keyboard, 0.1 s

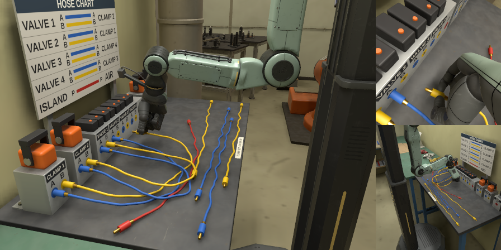R -152 411 884, -27 90 -35, 13 39 91, 0, tips 20 42 128, 25 68 130, 8 54 76, -14 52 67. Base. Camera 462, 0 39 92, 100 0 0

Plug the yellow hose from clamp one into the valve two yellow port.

> a7 f3
